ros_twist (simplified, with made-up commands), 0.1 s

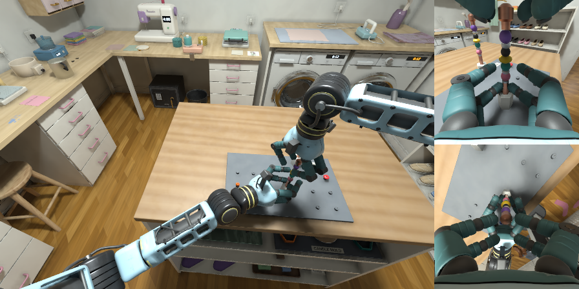R 456 -166 153, 0 0 -100, -81 -59 0, 21, tips 19 -19 109, 19 19 109, -19 19 109, -19 -18 109. L 466 -180 82, 50 -86 -11, -87 -50 0, 32, tips 19 24 131, 19 -24 131, -19 -13 129, -19 9 128. Base. Camera 134 6 561, 69 6 -72, 9 -100 0

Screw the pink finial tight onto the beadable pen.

right_twist: {linear: {x: -0.019, y: -0.040, z: 0.000}, angular: {x: 0.00, y: -0.01, z: 2.09}}
right_gripper: {position: 0.021}
right_thumb: {thumb_x: 0.000, thumb_y: 0.000, thumb_z: 0.000}
right_index: {index_x: 0.000, index_y: 0.000, index_z: 0.000}
right_middle: {middle_x: 0.000, middle_y: 0.000, middle_z: 0.000}
right_ring: {ring_x: 0.000, ring_y: 0.000, ring_z: 0.000}
left_twist: {linear: {x: 0.000, y: 0.000, z: 0.000}, angular: {x: 0.00, y: 0.00, z: 0.00}}
left_gripper: {position: 0.032}
left_thumb: {thumb_x: 0.000, thumb_y: 0.000, thumb_z: 0.000}
left_index: {index_x: 0.000, index_y: 0.000, index_z: 0.000}
left_middle: {middle_x: 0.000, middle_y: 0.000, middle_z: 0.000}
left_ring: {ring_x: 0.000, ring_y: 0.000, ring_z: 0.000}
cmd_vel: {linear: {x: 0.000, y: 0.000}, angular: {z: 0.00}}
